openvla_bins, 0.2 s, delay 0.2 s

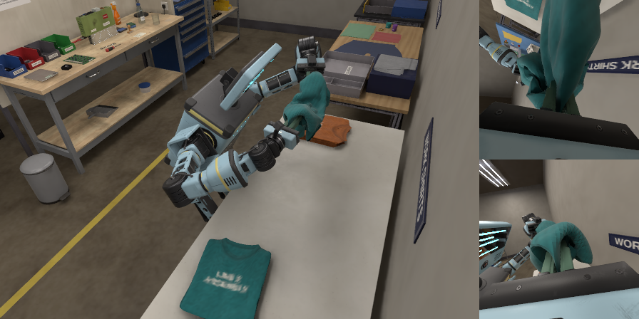R 197 -144 1137, 61 -66 45, 78 37 -50, 6. L 290 -293 1302, 3 90 -43, 100 -3 0, 12. Base. Camera 2013, -3 -77 -64

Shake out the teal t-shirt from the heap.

128 99 112 130 130 129 15 128 137 135 130 130 129 14 128 128 128
